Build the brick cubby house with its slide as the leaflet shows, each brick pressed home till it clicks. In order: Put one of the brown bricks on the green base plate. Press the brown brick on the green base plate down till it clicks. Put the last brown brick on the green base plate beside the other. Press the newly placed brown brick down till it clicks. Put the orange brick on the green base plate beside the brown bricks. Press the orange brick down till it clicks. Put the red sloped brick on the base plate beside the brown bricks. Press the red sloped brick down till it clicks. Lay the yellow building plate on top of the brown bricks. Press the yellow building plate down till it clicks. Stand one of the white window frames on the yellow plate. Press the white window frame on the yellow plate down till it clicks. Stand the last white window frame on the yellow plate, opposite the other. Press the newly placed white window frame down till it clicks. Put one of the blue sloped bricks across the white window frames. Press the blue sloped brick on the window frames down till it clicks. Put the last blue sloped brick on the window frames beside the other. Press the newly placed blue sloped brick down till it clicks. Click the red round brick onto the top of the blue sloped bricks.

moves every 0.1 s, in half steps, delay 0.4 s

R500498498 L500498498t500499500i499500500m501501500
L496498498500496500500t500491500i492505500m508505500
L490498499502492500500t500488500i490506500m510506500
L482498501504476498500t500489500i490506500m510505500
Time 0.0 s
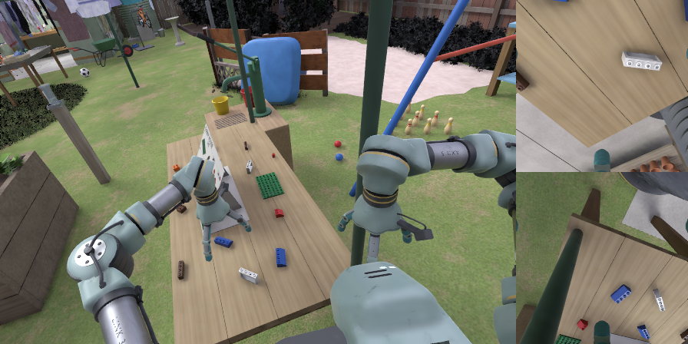C537 R542634347500600500401500485142t500418647i571541647m429541647e610591350 L446657387500600500599500515142t500582647i571459647m429459647e407601329

L474498502506456494500t500492500i491505500m509505500
L464498503509430491500t500494500i490506500m510505500
L450498504511406487500t500495500i490505500m510506500
L435498507513390485500t500495500i490505500m509506500
L423498510513382481500t500493500i496502500m504502500
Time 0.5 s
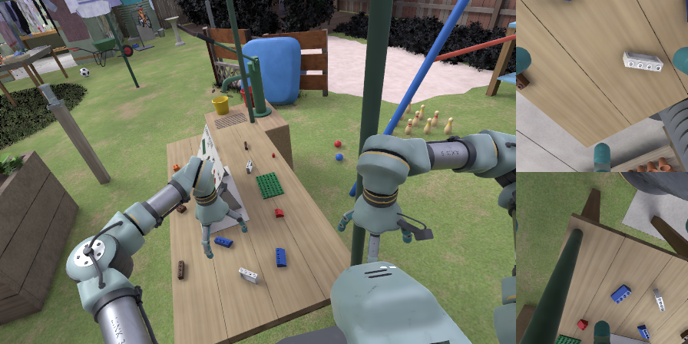C537 R542634347500600500401500485142t500418647i571541647m429541647e610591350 L445657387500600500598500518125t500570647i561465647m439465647e406602328

L411500512512378477500t500492500i496502500m504502500
L403500515510378475500t500492500i498502500
L395500514506378470500t500497500i490506499m510506499
L391500516504378468500t500500499i499501500m501501500
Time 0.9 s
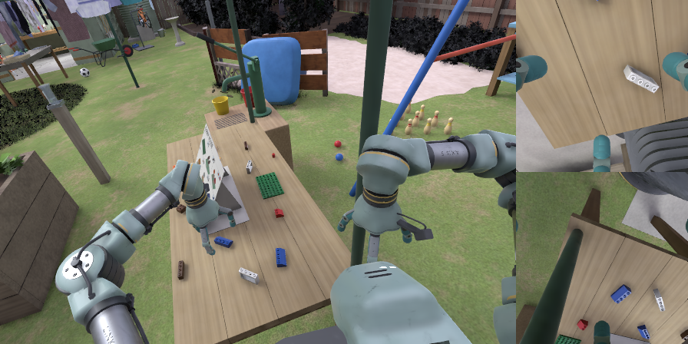C537 R542634347500600500401500485142t500418647i571541647m429541647e610591350 L439657389504600506582493556102t500563647i549471647m451472647e401605324

L387500516505378464500t500502500i500501500m500501500
L384500518503378462500t500498500i504498500m496498500
L384500518501380460500
L384500518499382456500m499499500
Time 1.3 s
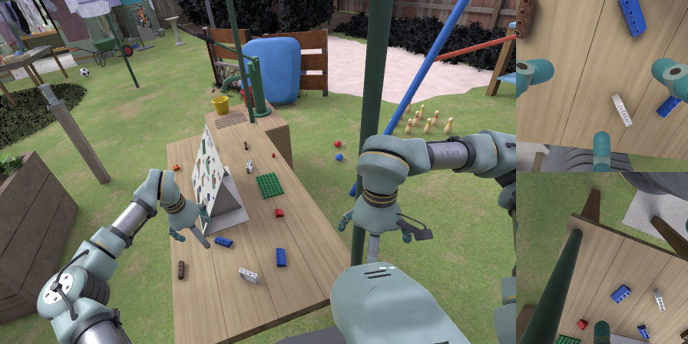C537 R542634347500600500401500485142t500418647i571541647m429541647e610591350 L425657391509598516532482593088t500554647i544474647m456474647e393611317

L389500516497384454500
L393500514496384452500
L401500515494386447500
L407500513494388445500
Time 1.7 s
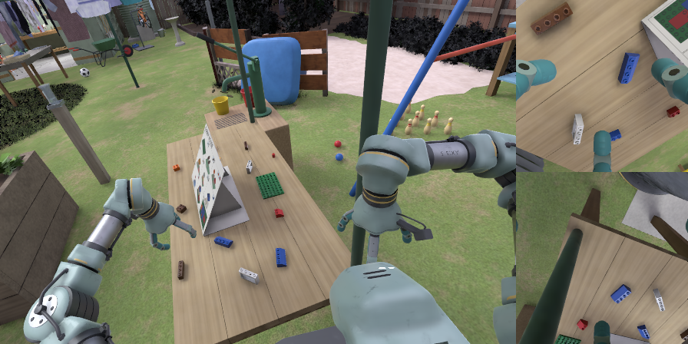C537 R542634347500600500401500485142t500418647i571541647m429541647e610591350 L408658394515596526467480592089t500553647i545474647m455474647e388616311

L417500512494398449500
L429498509493414455500
L443498508494440468500
L453498507
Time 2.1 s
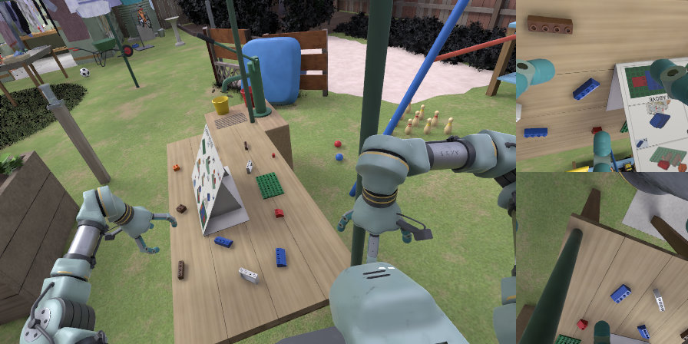C537 R542634347500600500401500485142t500418647i571541647m429541647e610591350 L392658398520592534418497557089t500553647i545474646m455474647e386619308

L468498504499484492500
hold
hold
hold
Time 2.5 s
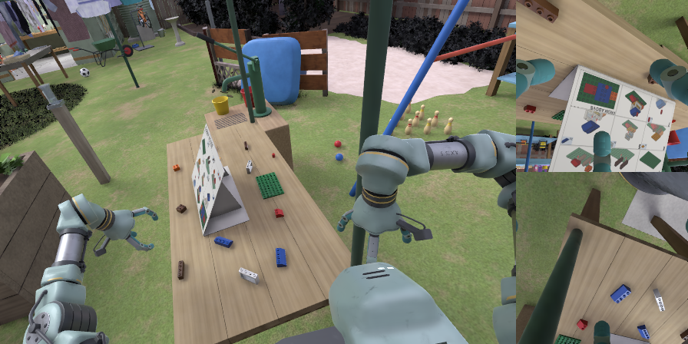C537 R542634347500600500401500485142t500418647i571541647m429541647e610591350 L380658400524587542403521512089t500553647i545474646m455474647e386621309

hold
hold
hold
hold
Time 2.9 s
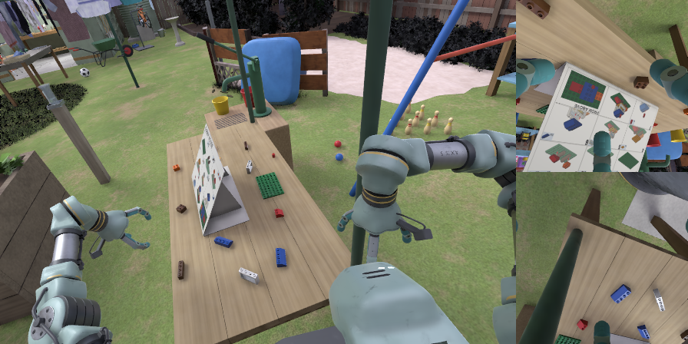C537 R542634347500600500401500485142t500418647i571541647m429541647e610591350 L375658401525587543403525505089t500553647i545474646m455474647e387620311

L506492496
L506492494
hold
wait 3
L510502495498504504500
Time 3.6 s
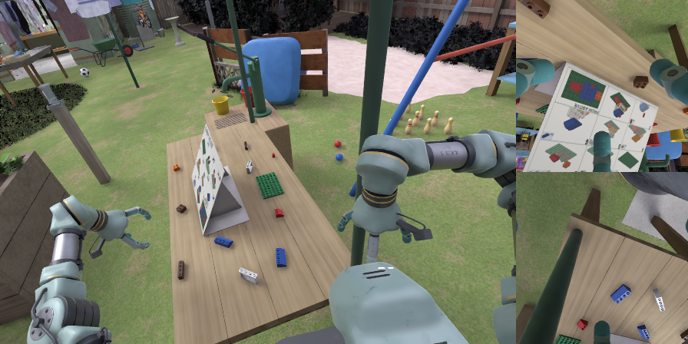C537 R542634347500600500401500485142t500418647i571541647m429541647e610591350 L376658400525587543403525505089t500553647i545474646m455474647e387620310

L519508493495512510500
L539520487491524519500
L557532482486538529500e509514513
L582550476479556539500e513514513
L599564469475570544500e518516525
L609578468469582546500e529512536
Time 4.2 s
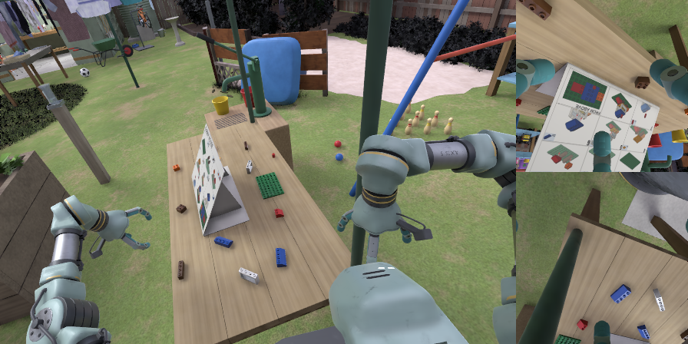C537 R542634347500600500401500485142t500418647i571541647m429541647e610591350 L376658400524587542403524506089t500553647i545474646m455474647e387620310

L607586466467586544500e535510543
L597582469467580536500
L582572474470570528500
L562552478477552518500
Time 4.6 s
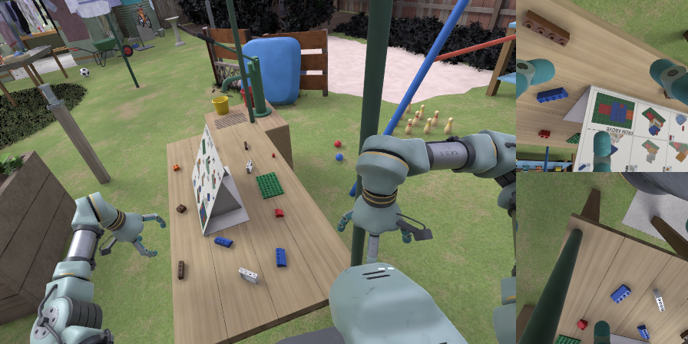C537 R542634347500600500401500485142t500418647i571541647m429541647e610591350 L386665397517594529404509528089t500553647i545474646m455474647e388622311

L543536485483536513500
L525518490
L514508495496510504500
L506500496
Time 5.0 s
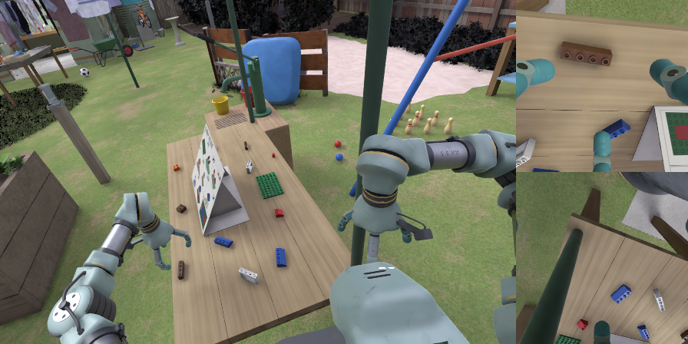C537 R542634347500600500401500485142t500418647i571541647m429541647e610591350 L400678392505600508424498565089t500553647i545474646m455474647e392623316

hold
hold
hold
hold
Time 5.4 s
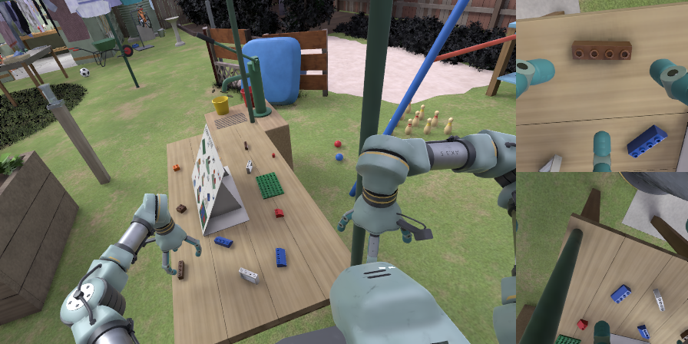C537 R542634347500600500401500485142t500418647i571541647m429541647e610591350 L406683390500600500435500576089t500553647i545474646m455474647e395624320

hold
L500498498
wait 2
L498508498
L498520498
L496536498
L498546498500500498500
L498550498
L500548498
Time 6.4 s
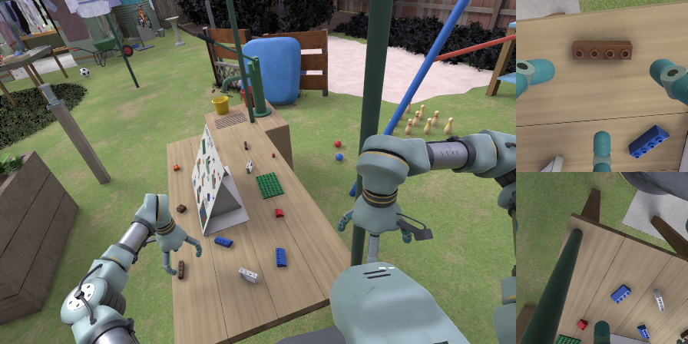C537 R542634347500600500401500485142t500418647i571541647m429541647e610591350 L406683390500600500435500576089t500553647i545474646m455474647e395624320

L500540496
L500528498
L502518498
L502508498
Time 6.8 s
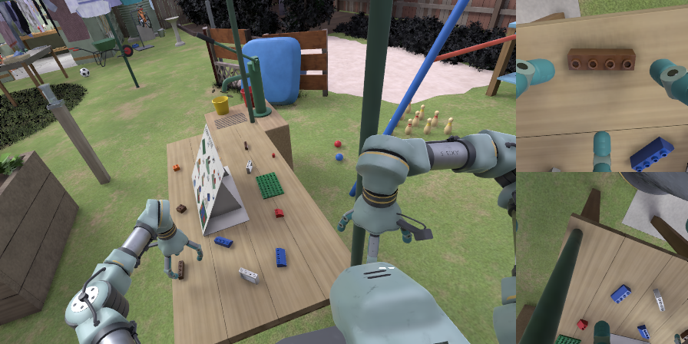C537 R542634347500600500401500485142t500418647i571541647m429541647e610591350 L405690390500600500435500576089t500553647i545474646m455474647e396628320

hold
hold
hold
Lt500496500i496502500m504502500
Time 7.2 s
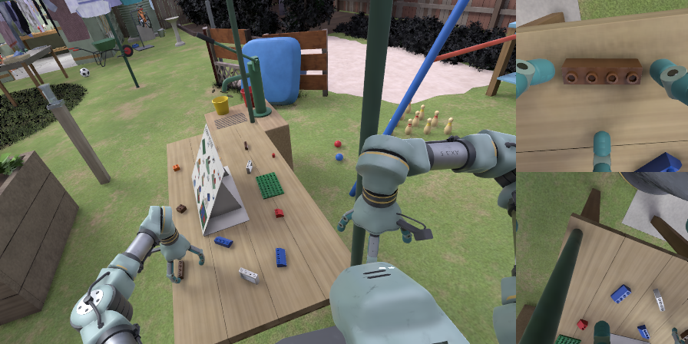C537 R542634347500600500401500485142t500418647i571541647m429541647e610591350 L405695390501600500435500576089t500553647i545474646m455474647e396631320

Lt500488500i489506500m510506500
Lt500488500m510506500
Lt500498500i497502500m503502500
Lt500497499i495504499m505503499
hold
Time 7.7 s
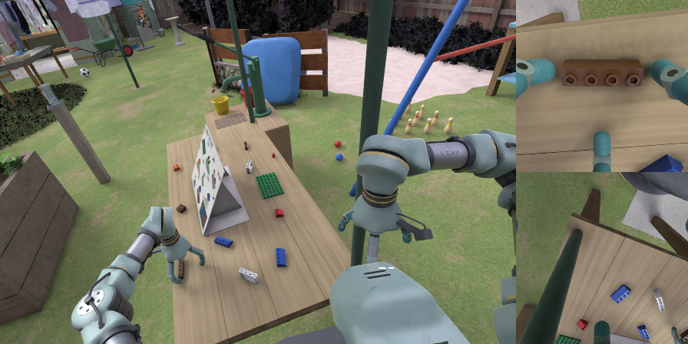C537 R542634347500600500401500485142t500418647i571541647m429541647e610591350 L405696390501600500435500576087t500552647i545474646m456474647e396631319

Lt500494499i494505499m505503499
Lt500494499
Li495506499m502501500
hold
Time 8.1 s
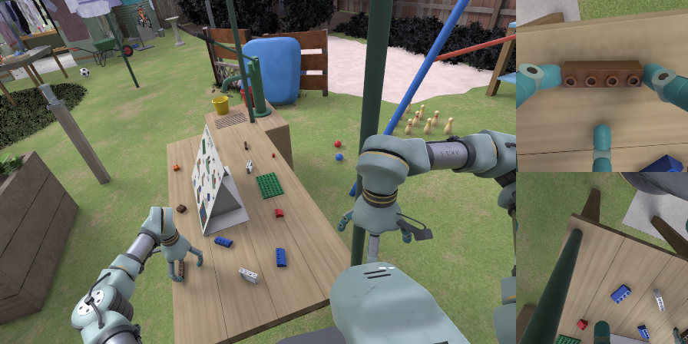C537 R542634347500600500401500485142t500418647i571541647m429541647e610591350 L405696390501600500435500576071t500545647i538477647m464479647e396631319

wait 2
L502494498
L502486498
L504474496
L511454491500502500500
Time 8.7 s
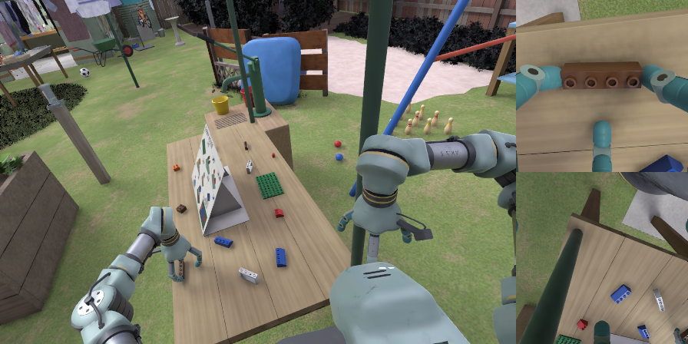C537 R542634347500600500401500485142t500418647i571541647m429541647e610591350 L405696390501600500435500576066t500543646i537477646m469482646e396631319

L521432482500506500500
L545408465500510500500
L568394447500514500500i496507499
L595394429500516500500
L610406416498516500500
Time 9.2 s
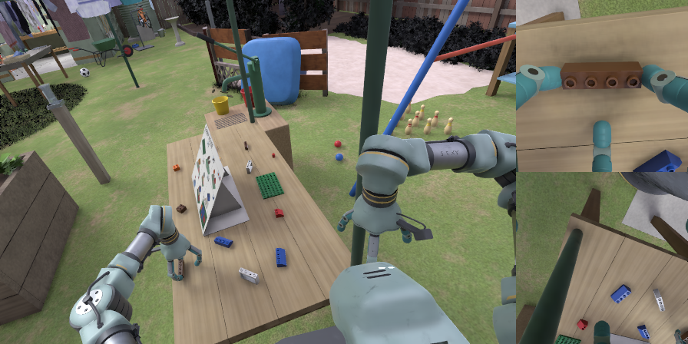C537 R542634347500600500401500485142t500418647i571541647m429541647e610591350 L405694390501600500435500576066t500543646i537477646m469482646e396630319

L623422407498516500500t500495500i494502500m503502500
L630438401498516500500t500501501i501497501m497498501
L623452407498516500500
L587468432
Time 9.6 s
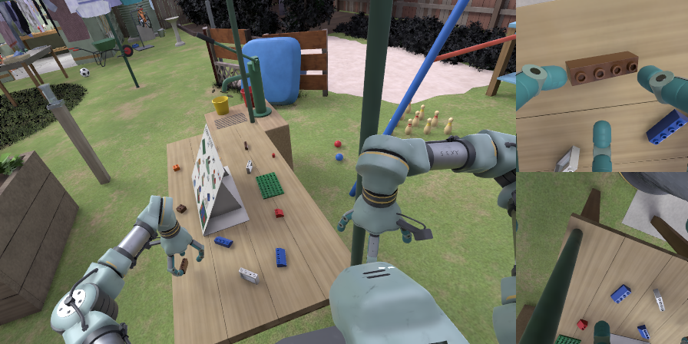C537 R542634347500600500401500485142t500418647i571541647m429541647e610591350 L413680384500600501440500580061t500540646i535482646m469482646e392623316

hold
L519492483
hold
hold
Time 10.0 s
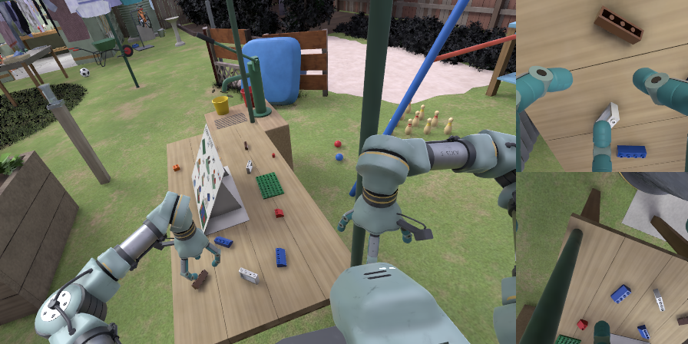C537 R542634347500600500401500485142t500418647i571541647m429541647e610591350 L432669370500600500447500585060t500539646i533481646m468481646e390618314

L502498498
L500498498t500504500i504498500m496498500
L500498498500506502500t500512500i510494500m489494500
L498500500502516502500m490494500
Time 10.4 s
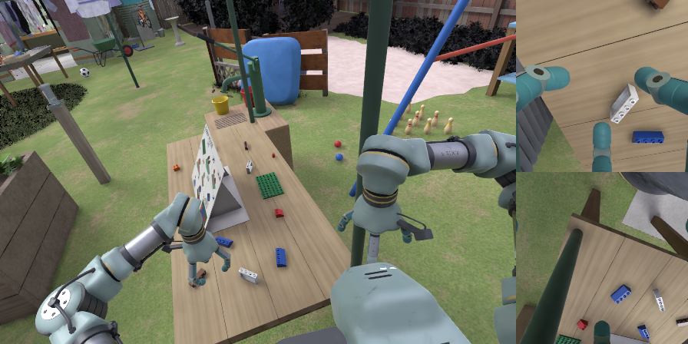C537 R542634347500600500401500485142t500418647i571541647m429541647e610591350 L438667365500600500449500586063t500539647i534481646m466480647e390618314

L496500502502536504500
L496502502504556506500i503498500
L494502504503580510500
L492502503503600514500
L490504505503612516500
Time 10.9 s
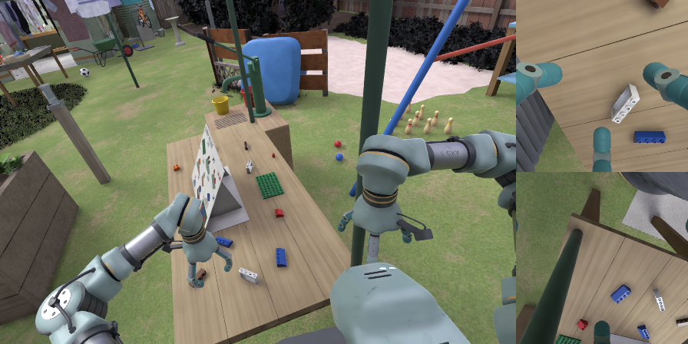C537 R542634347500600500401500485142t500418647i571541647m429541647e610591350 L438667365500600500451500587081t500549647i541476647m458476647e390617315

L487506507501620518500
L485510507497622520500
L485510509494624522500
L483512511492622523500
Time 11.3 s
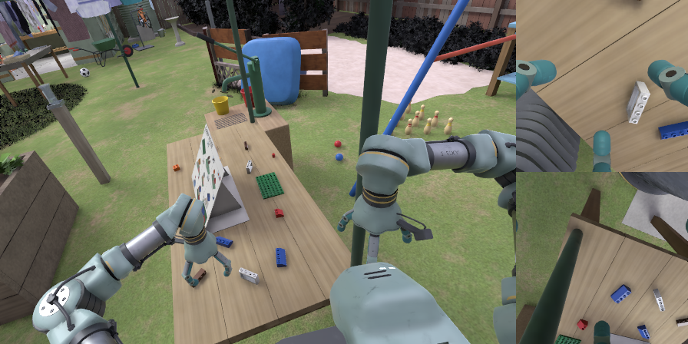C537 R542634347500600500401500485142t500418647i571541647m429541647e610591350 L437668366496600502484497599086t500551647i544475647m456474647e390615315

L481512511490622523500
L481512511488622525500
L479514511486622527500
L481514513484622527500
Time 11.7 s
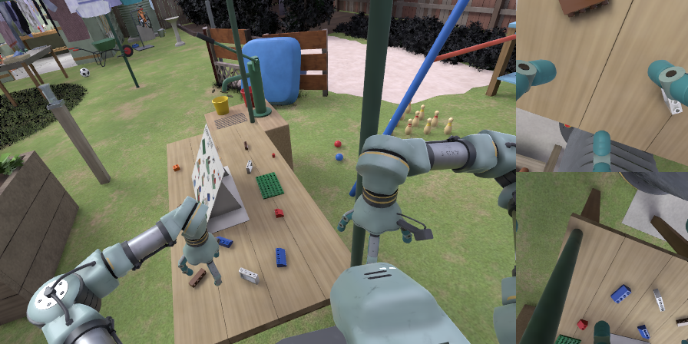C537 R542634347500600500401500485142t500418647i571541647m429541647e610591350 L434670368489599506545500589087t500551647i544475647m456474647e391610315

L479514513482622529500
L481516513478620530500
L479516513476620532500
L479516511473618534500
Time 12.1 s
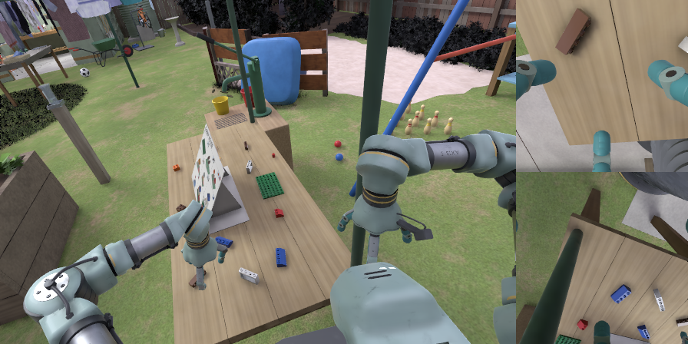C537 R542634347500600500401500485142t500418647i571541647m429541647e610591350 L431672370481598510588512545087t500551647i544475647m456474647e392606315

L479516513473618534500
L481516511471616536500
L483516511467614536500
L485516509465612538500
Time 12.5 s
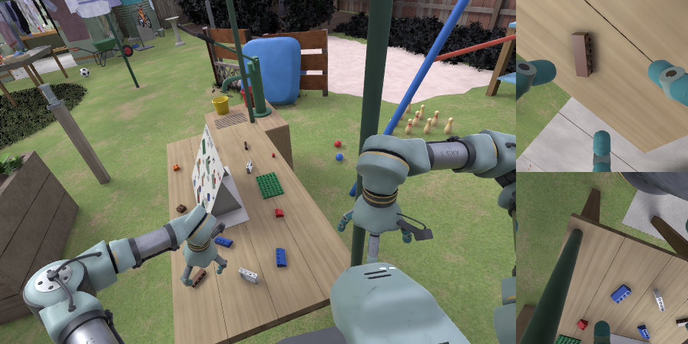C537 R542634347500600500401500485142t500418647i571541647m429541647e610591350 L428675372474596514595528483087t500551647i544475647m456474647e394602316

L485516509465610538500
L487518507467598536500
L488518505472582530500
L490520505480554521500
